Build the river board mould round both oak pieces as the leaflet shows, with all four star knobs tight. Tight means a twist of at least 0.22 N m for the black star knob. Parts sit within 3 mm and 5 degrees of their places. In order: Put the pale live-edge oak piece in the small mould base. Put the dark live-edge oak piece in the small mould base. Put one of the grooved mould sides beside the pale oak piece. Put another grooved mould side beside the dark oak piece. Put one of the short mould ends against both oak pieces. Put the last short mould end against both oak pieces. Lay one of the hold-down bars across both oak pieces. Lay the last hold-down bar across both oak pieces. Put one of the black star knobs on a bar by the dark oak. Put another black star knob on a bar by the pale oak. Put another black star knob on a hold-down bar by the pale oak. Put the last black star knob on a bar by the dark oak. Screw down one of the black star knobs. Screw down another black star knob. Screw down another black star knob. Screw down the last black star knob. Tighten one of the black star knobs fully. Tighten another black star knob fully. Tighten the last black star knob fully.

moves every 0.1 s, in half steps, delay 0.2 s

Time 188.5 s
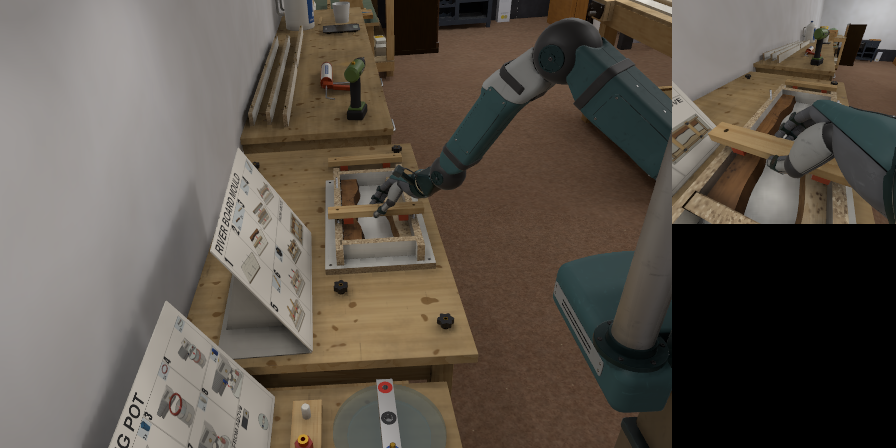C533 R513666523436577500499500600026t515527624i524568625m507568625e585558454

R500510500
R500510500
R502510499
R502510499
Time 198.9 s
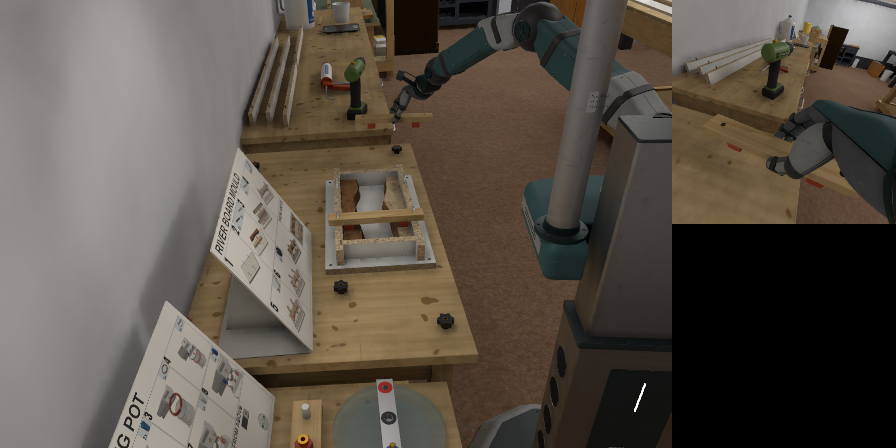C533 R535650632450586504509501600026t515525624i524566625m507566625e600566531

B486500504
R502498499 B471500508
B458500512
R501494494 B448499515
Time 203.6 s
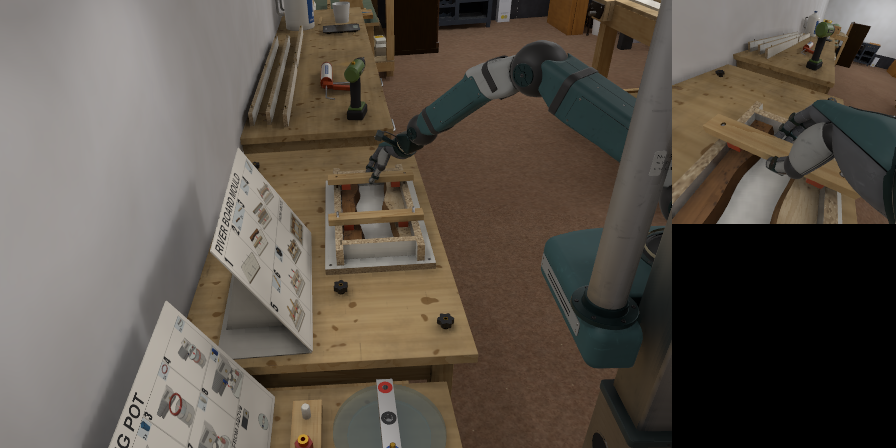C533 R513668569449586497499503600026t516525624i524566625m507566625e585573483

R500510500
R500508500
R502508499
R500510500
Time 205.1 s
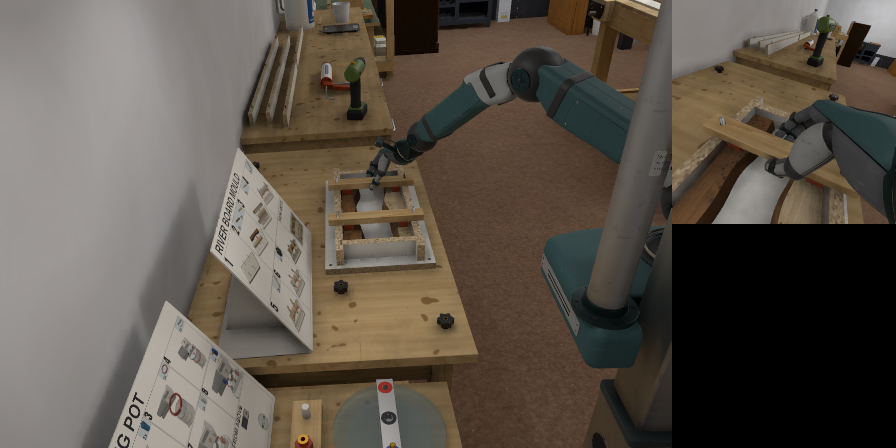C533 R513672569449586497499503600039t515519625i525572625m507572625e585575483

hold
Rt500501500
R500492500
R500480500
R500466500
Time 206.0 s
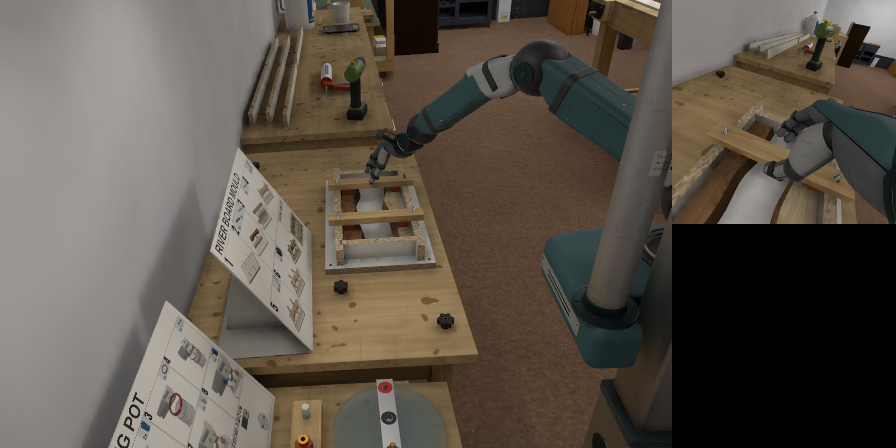C533 R513664568449586497499503600043t515518625i524575625m507576625e586570481

hold
hold
hold
Rt500499500i500502501m500499500
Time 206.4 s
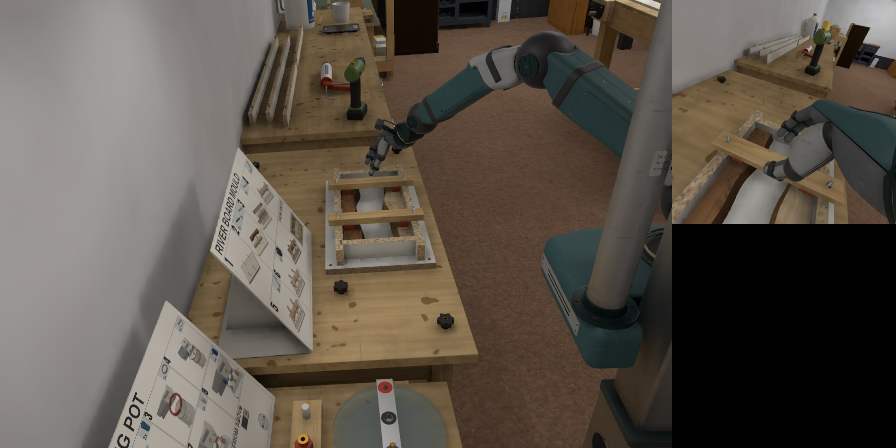C533 R513660569449586497499503600043t515518625i524576625m507576625e587568481

Rt500493501i499509502m499491497
Rt500482501i496520501m498475479
Rt500475499i495524498m499469459
Rt500477497i494521496m501478459
Rt500485497i495512497m501491473
Rm501499487
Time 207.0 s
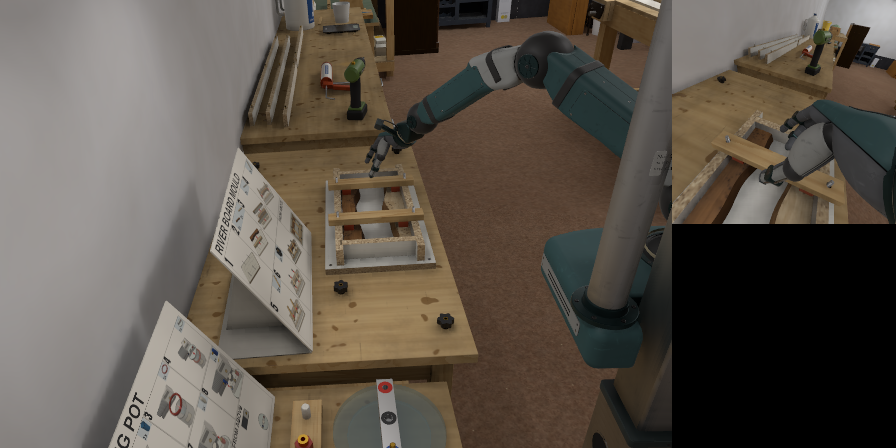C533 R513660569449586497499503600059t515498625i520597626m505547596e587568481

Rm500500493
hold
R505500494t500517502i500488502
R514502485
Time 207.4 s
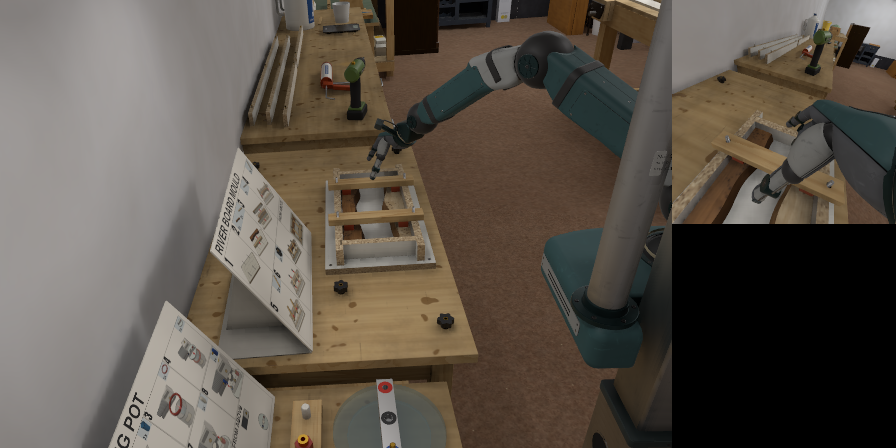C533 R513660569449586497499503600072t515488623i516606624m506544575e587568481

R521502475t500515501i500488501
R527504465t500509500i500489500
R527504465t500509500i500489500
R521502472t500512500i500489500
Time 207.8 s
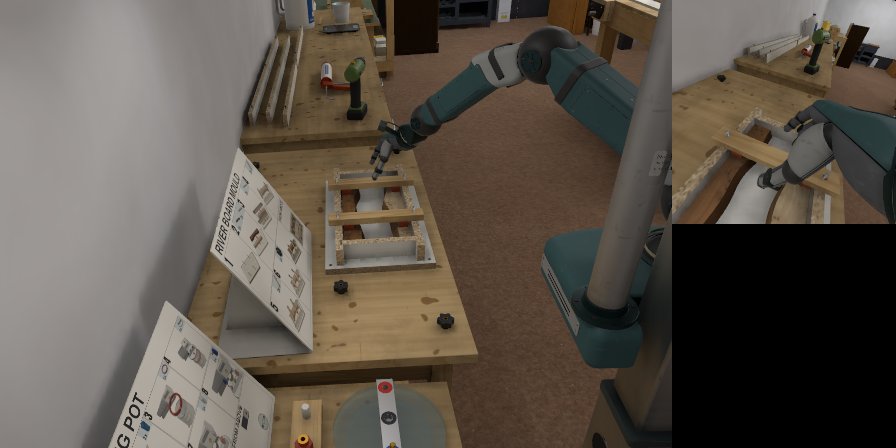C533 R516660565449586497499502600049t515504625i516593626m506544574e588563479

R513502483t500500499i500499500
R505502494t500506499i500494499m500500499
Rt500501500m500499500
Rt500503500m500499500
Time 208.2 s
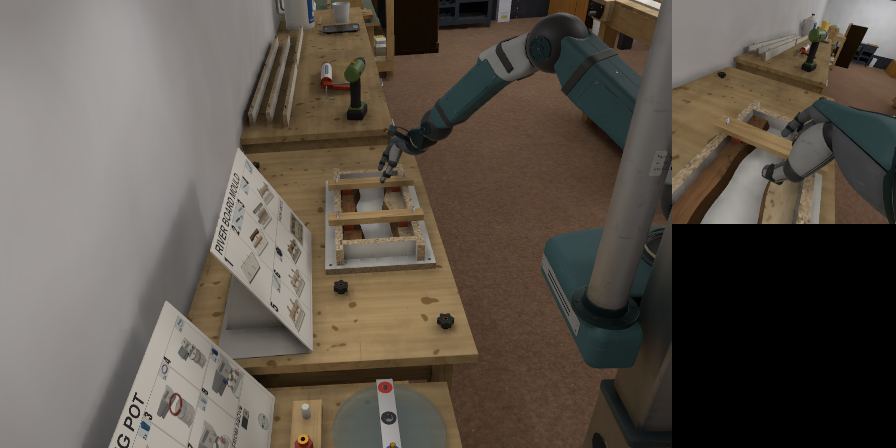C533 R520661560449586497499502600036t515512625i516583626m506544574e590560477

Rt500502500i500497500
Rt500502500m500501500
Rt500508499i500492500m500501499 B503500501
Rt500501500i499500500m500501500 B510500503
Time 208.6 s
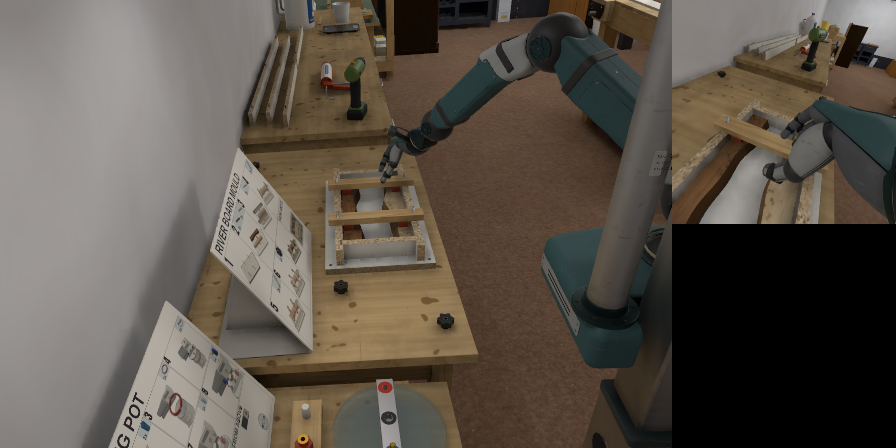C533 R520661560449586497499503600029t515516624i516577625m506543574e590560477

R500500500 B519500506
Rm500500501 B527500508
B535500510
B542500512
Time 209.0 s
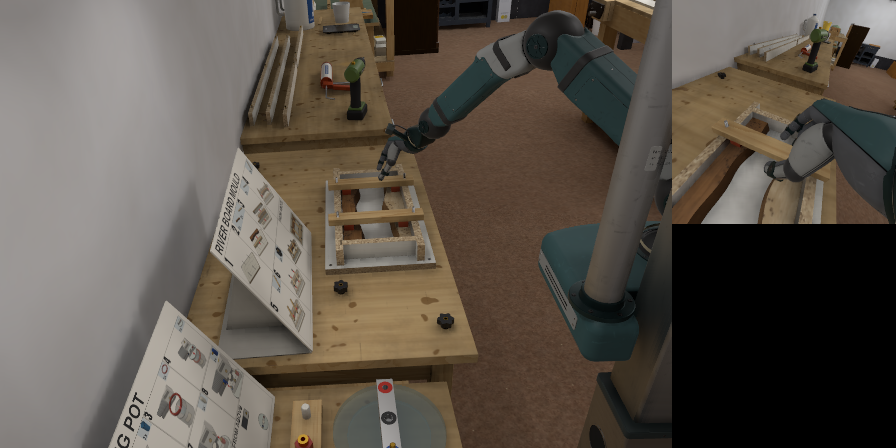C533 R518661565449586497497503600028t515517624i515576625m506544574e589560484

B548501515
B554501517
B559501517
B564501517
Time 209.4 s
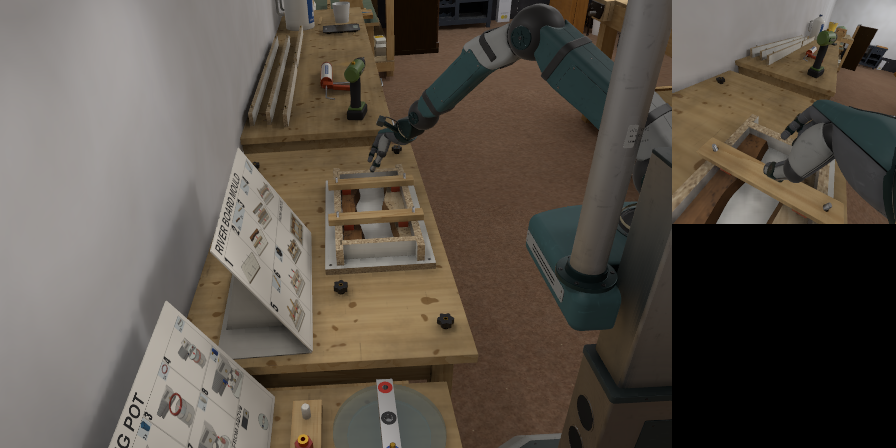C533 R511661580449586494493503600028t515517624i515577625m506544574e586560502

B567501519
B570501520
R499500498 B572502522
B572502522
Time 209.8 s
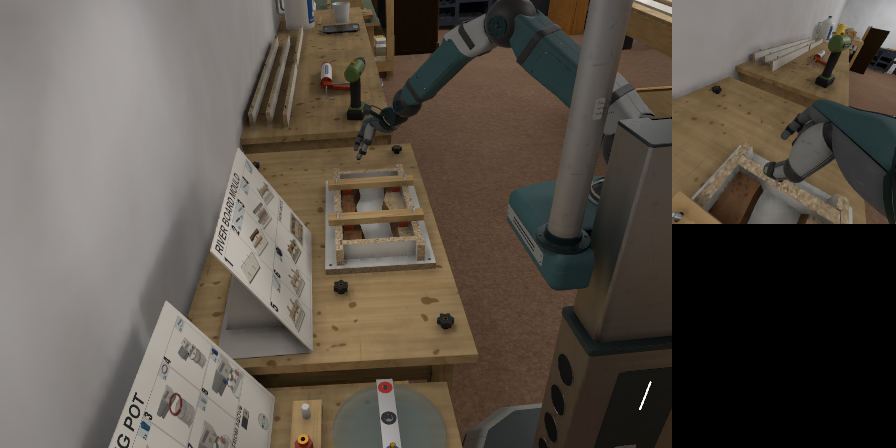C533 R502661602450586492488503599028t515517624i515577625m506544574e580560528

B572501520
B571501519
B569501521
B566501520
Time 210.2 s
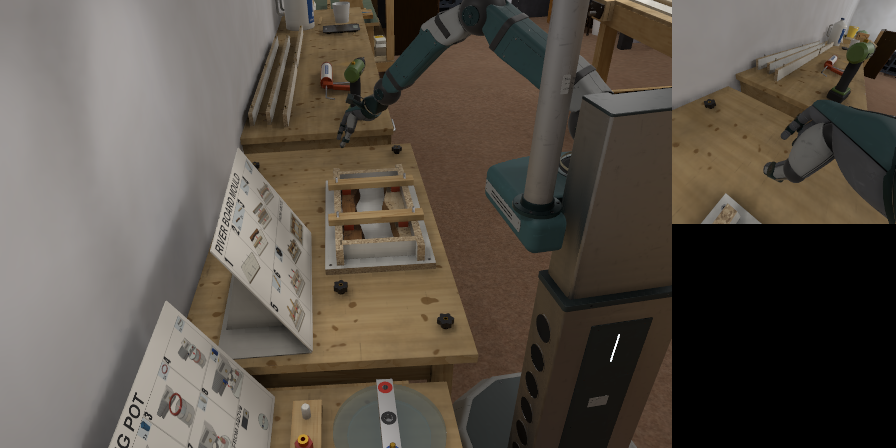C533 R490661624450586488481503598028t515517624i515577625m506544574e573560555

B562501518
R501498502 B557501517
B551501515
R502500499 B545501513
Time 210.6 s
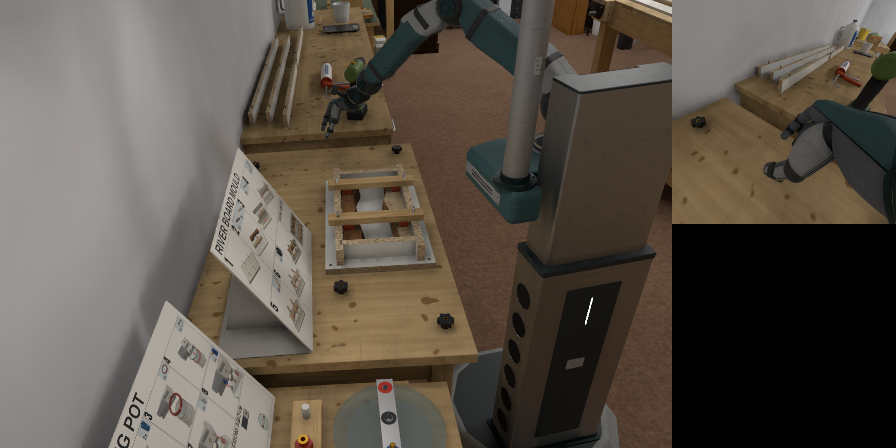C533 R478661643451586485476503597028t515517624i515577625m506544574e565560578

B538501511
B531501508
B523500505
B515500503
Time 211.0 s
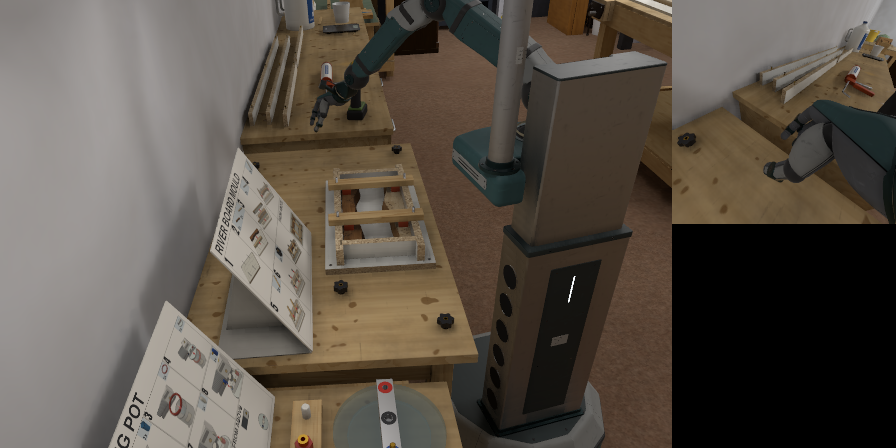C533 R470661654452586484472503596028t515517624i515577625m506544574e559560593

B507500502
B502500507
B500500518
R499498498 B500500533
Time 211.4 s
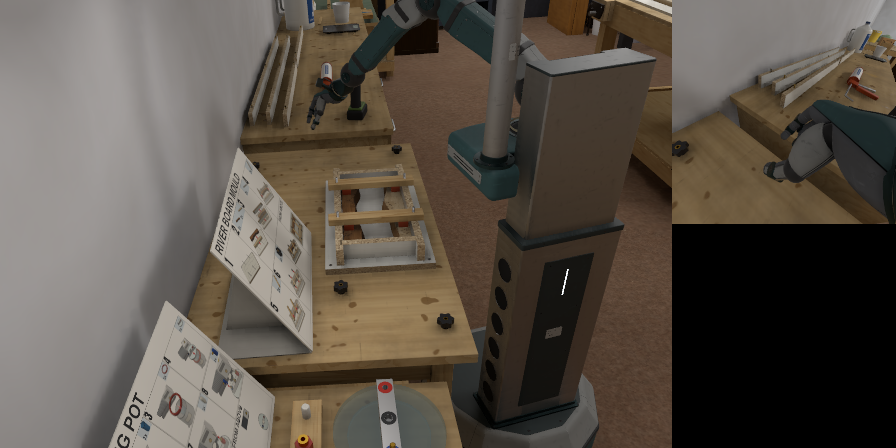C533 R468661657452586483472503596028t515517624i515577625m506544574e557560596

B500500547
R499500498 B500500559
R500500497 B499500567
B499500572
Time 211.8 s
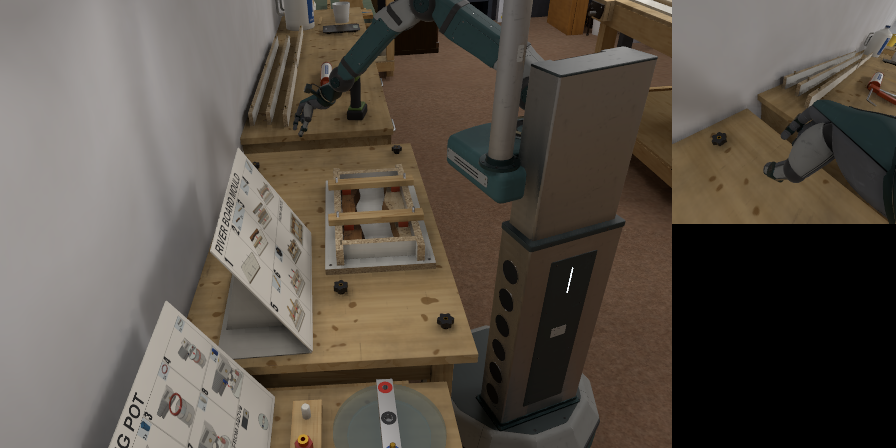C533 R454661636454586477460503591028t515517624i515577625m506544574e550560588

B500500574
R500500500 B500500574
B500500570
B500500564
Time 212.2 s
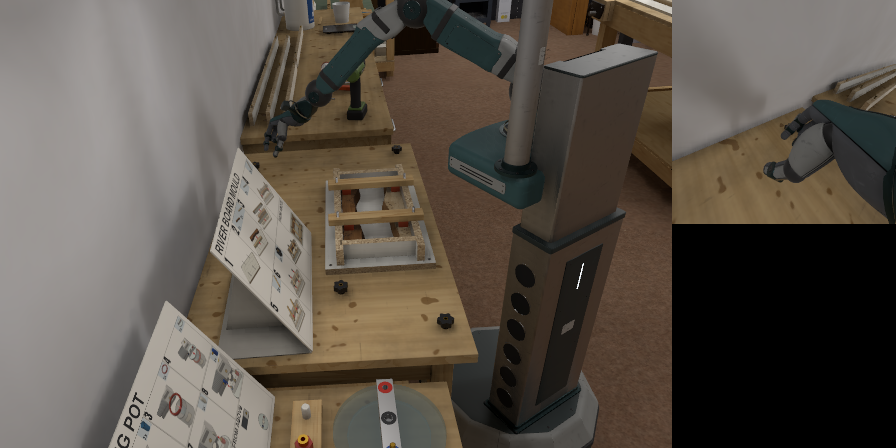C533 R436661598460586468441503580028t515517624i515577625m506544574e541560572

B500500554
B500500542
R500498503 B500500528
B500500513
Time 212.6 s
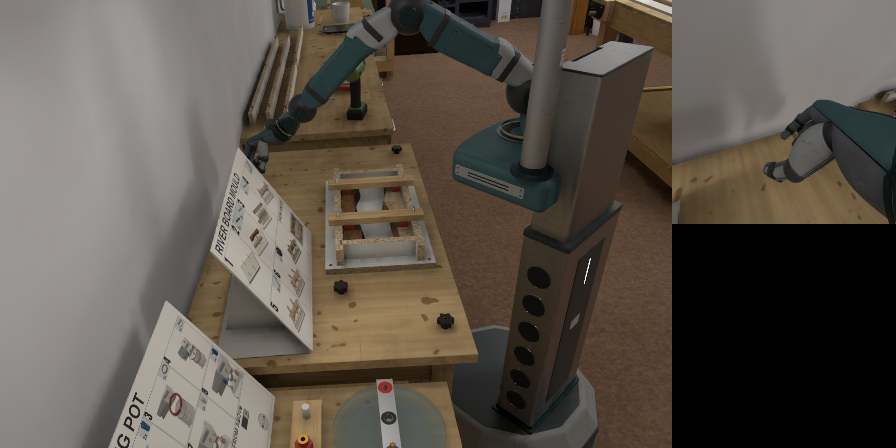C533 R428661568466586462428503570028t515517624i515577625m506544574e536560559

R501500504
hold
hold
hold
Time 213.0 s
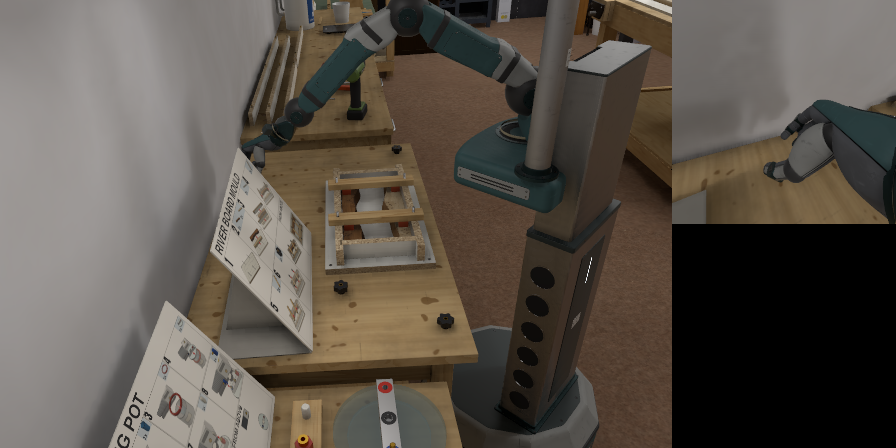C533 R428661564467586461427503568028t515517624i515577625m506544574e535560558

R499502518500502500500
R498506544500506500500
R497510570500510500500
R494510586501512502500
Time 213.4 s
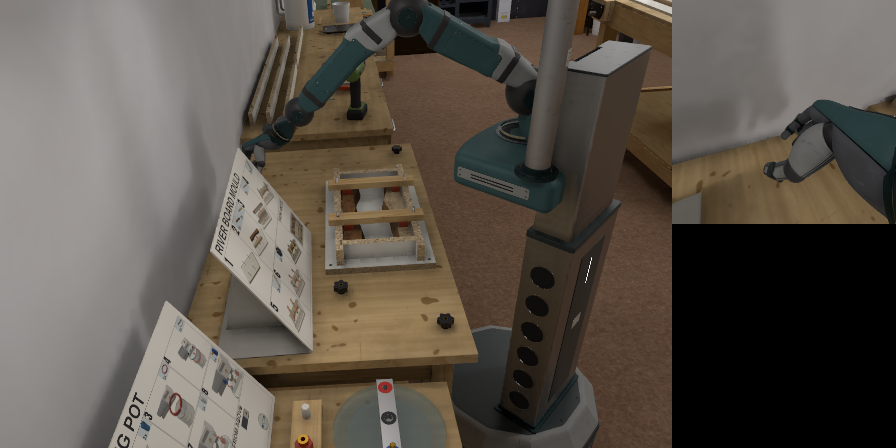C533 R427662568466586462428503570028t515517624i515577625m506544574e535561559

R495512598501514502500
R496514605502514499500
R494514606502514499500
R495514608501514502500
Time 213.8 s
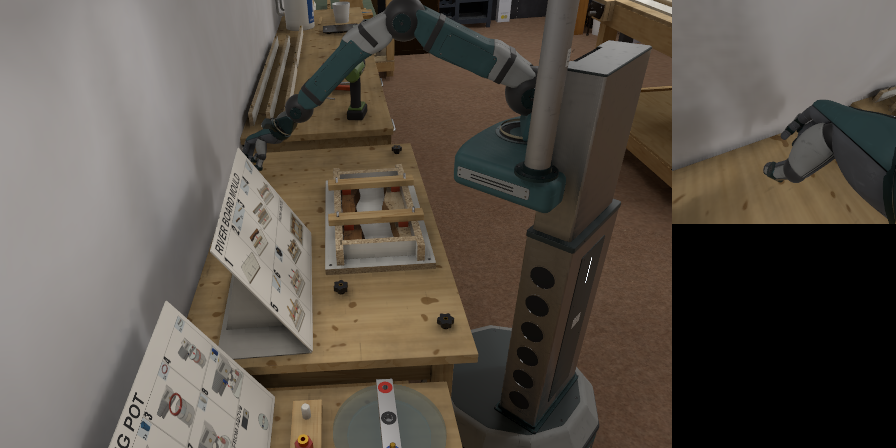C533 R426664588463586466435502576028t515517624i515577625m506544574e534566567

R495514608501514502500
R495514608503514500500
R495516608503512500500
R494518606503512500500
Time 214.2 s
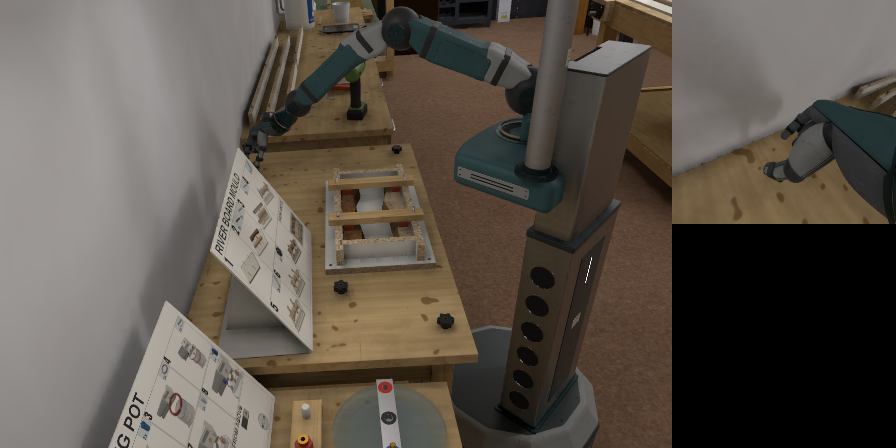C533 R424667610460587471443501582028t515517624i515577625m506544574e533575577

R495520598501512502500
R498524581501510502500
R500528557501506502500
R501528534501504502500
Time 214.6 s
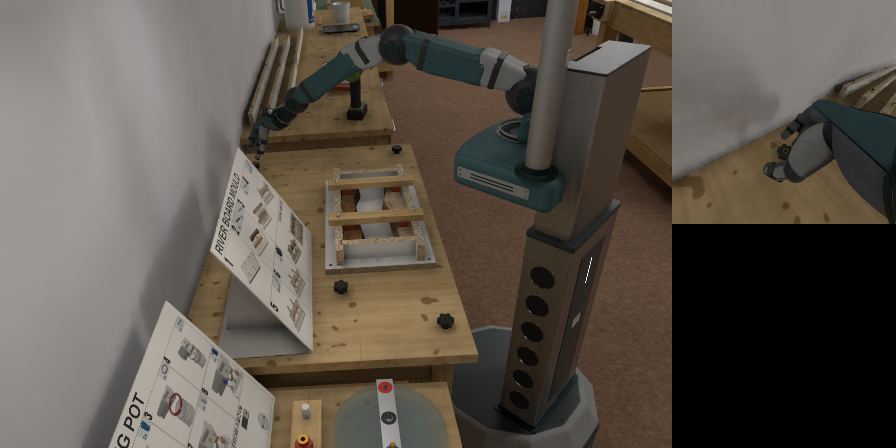C533 R423672630457587475450501587028t515517624i515577625m506544574e532587585

R500518517
hold
hold
hold
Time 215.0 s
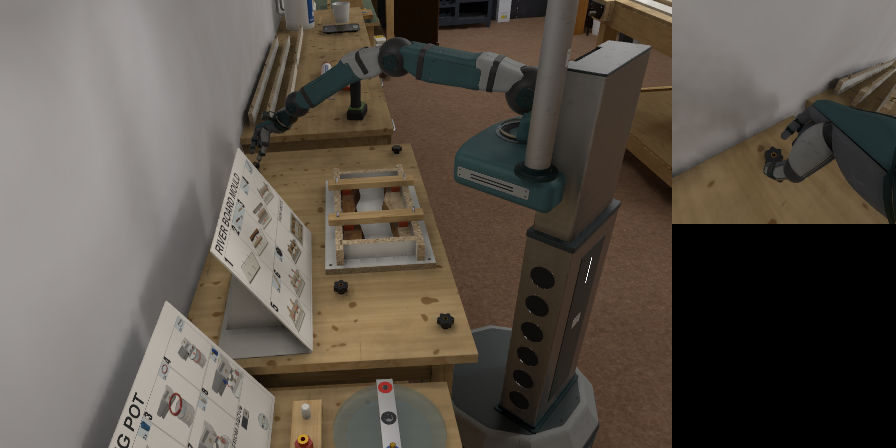C533 R423676635457587476452500588028t515517624i515577625m506544574e532592587

R494512502
R488524504
R490532503
R494532502
R498528501
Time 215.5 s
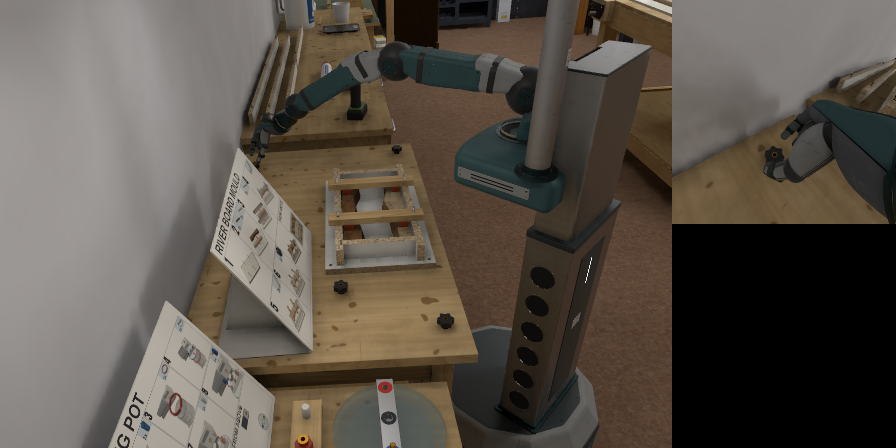C533 R421679635457587476452500588028t515517624i515577625m506544574e531599587

R500522500
R500512500
hold
hold
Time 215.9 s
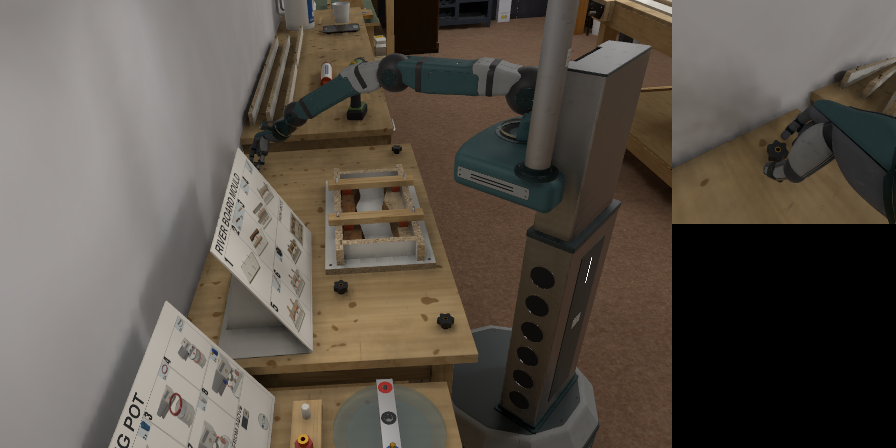C533 R421685635457587476452500588028t515517624i515577625m506544574e531603587

Rt500506500i500496500
hold
hold
Rt500504500i500496500
Rt500504500
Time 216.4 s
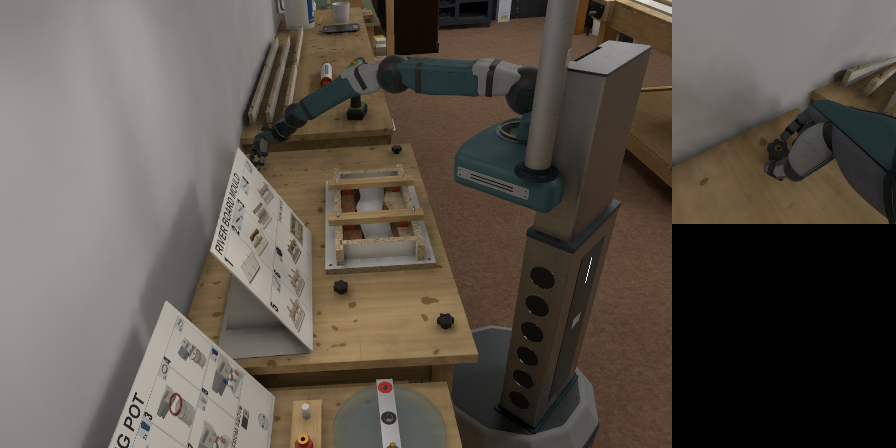C533 R421685635456587476452500588022t515521624i515574625m506544574e531603587

Rt500504500i500496500
Rt500504500i500496500
Rt500504500
Rt500504500i500496500
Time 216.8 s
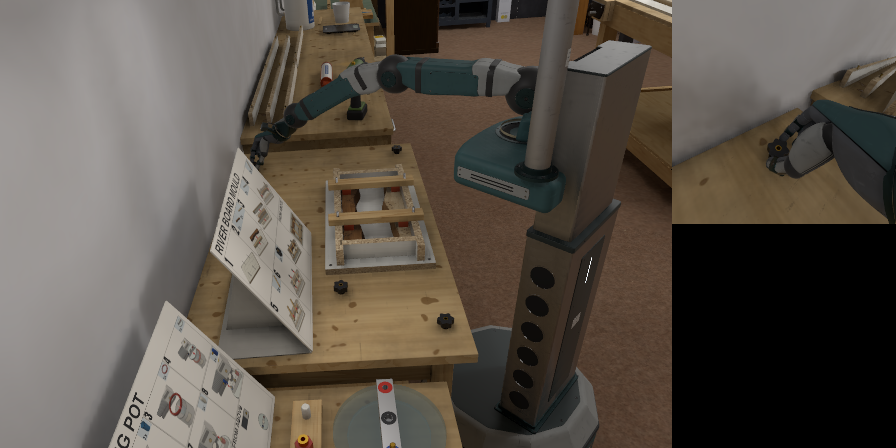C533 R421685635456587476452500588015t515526624i515569625m506544574e531603587

Rt500502500i500499500
Rt500506498i501494499m500500498
Rt500511497i501489498m500500497
Rt501512497i502488497m500500497
Rt501512497i502487497m500500497
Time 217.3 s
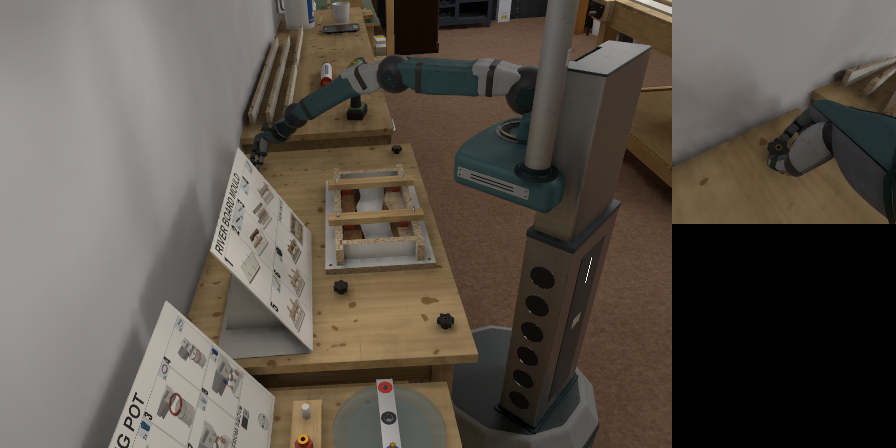C533 R421685635456587476452500588013t515528624i515568625m506544573e531603587

Rt501513497m500500497
Ri501487497m500500497
Rm500500497
hold
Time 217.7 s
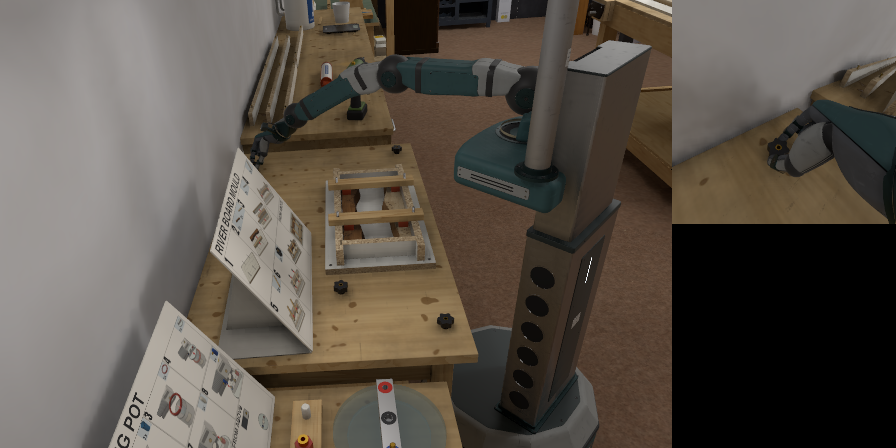C533 R421685635456587476452500588012t515529624i516568625m506544569e531603587

Rm500500497
hold
Rm500500497
hold
Rm500501498
hold
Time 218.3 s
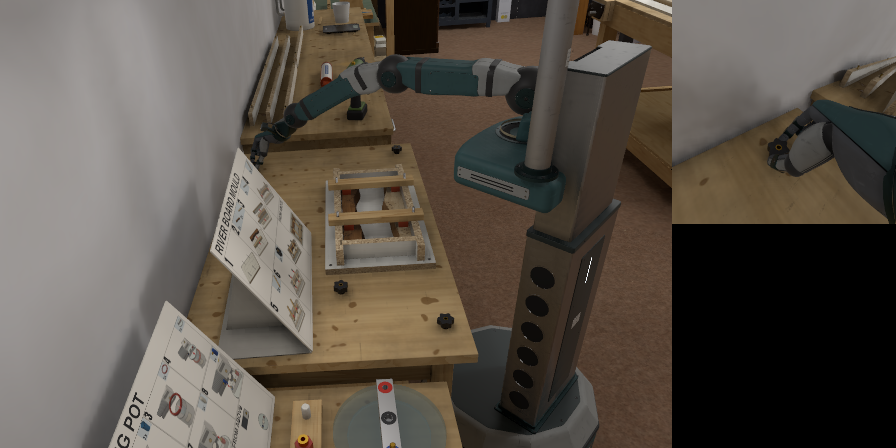C533 R421685635456587476452500588012t515529624i515568625m506544564e531603587

hold
R503480498
R508454494
R517426485
R526412478500498500500
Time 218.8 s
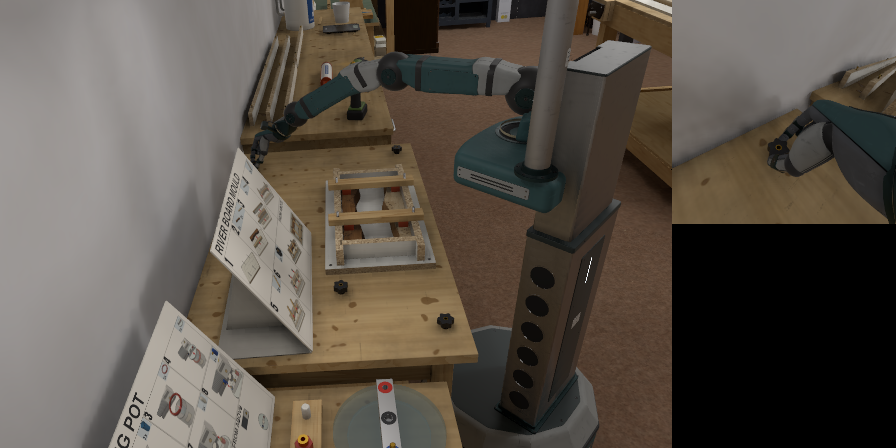C533 R421680635456587476452500588013t515529624i515568625m506545563e531598587

R532408476
R532414476
R526434478
R518454484
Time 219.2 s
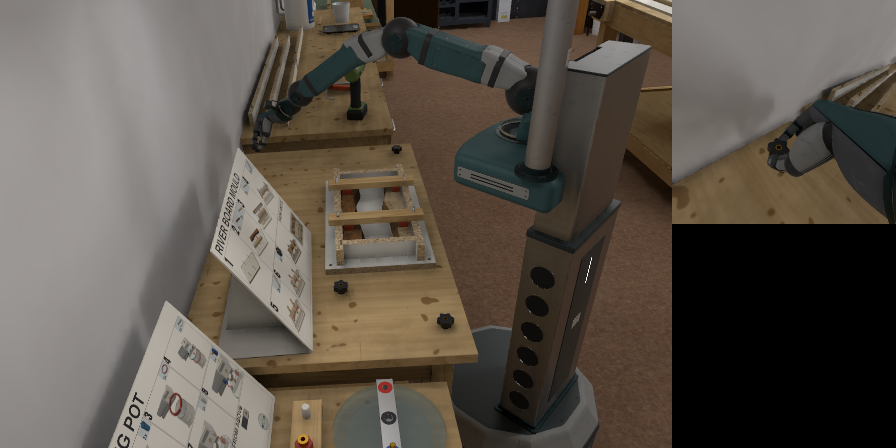C533 R428662630456587476451499587013t515529624i515568625m506545563e536575584

R510478490
R503492498
hold
hold
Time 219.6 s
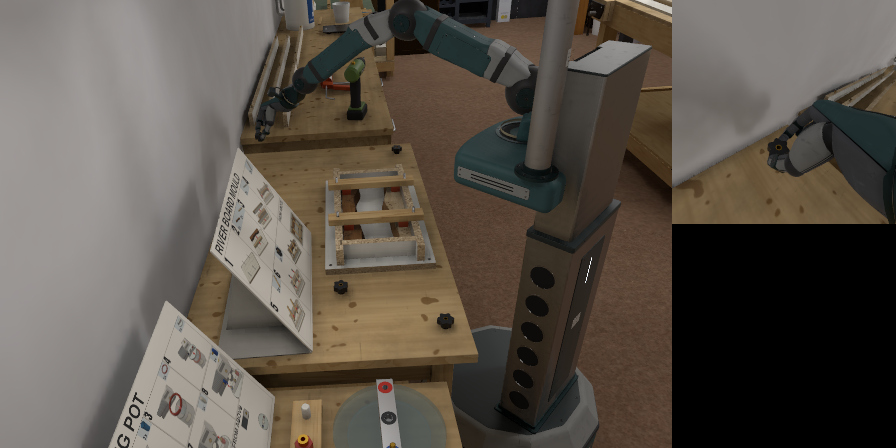C533 R430656628456587476451500587013t515529624i515568625m506545563e539569582

B500500501
B500500503
B500500505
hold
B495500502
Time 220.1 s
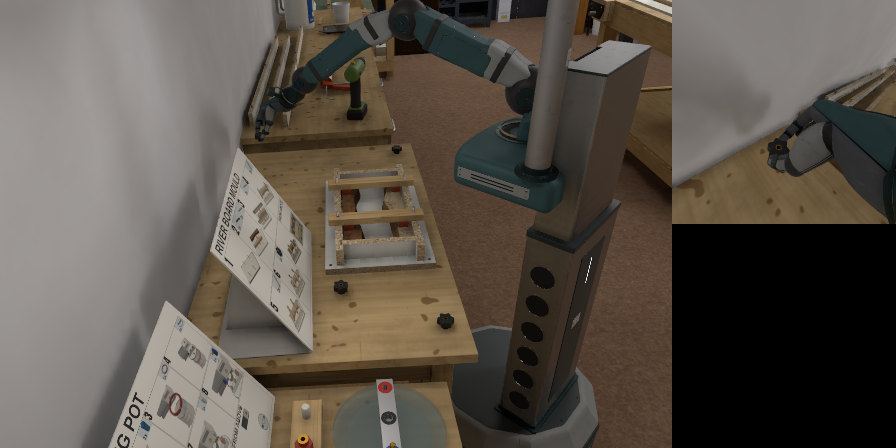C533 R430656627457587475451500587013t515529624i515568625m506545563e538569582

B485500501
B473500500
B461500500
B451500501
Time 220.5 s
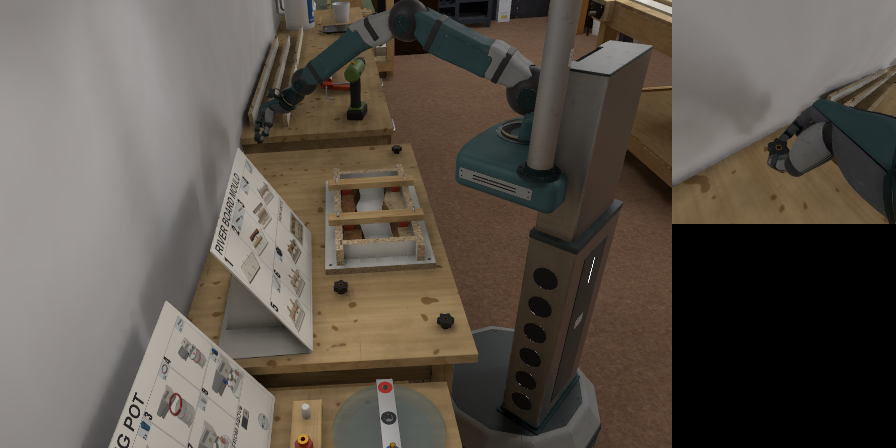C533 R432656624457587475450500587013t515529624i515568625m506545563e542569577

B443500501
B438500501
B435500501
B434500502
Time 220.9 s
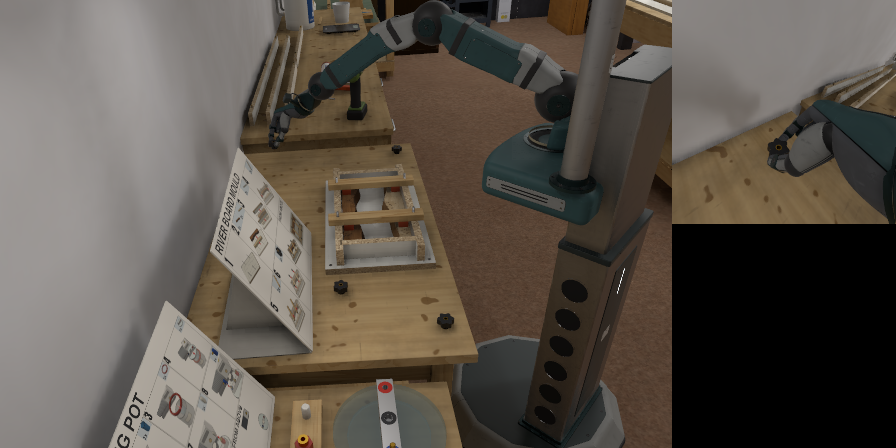C533 R447656608457587475450500587013t515529624i515568625m506545563e559569561

B436500502
B441500501
B448500501
B457500501
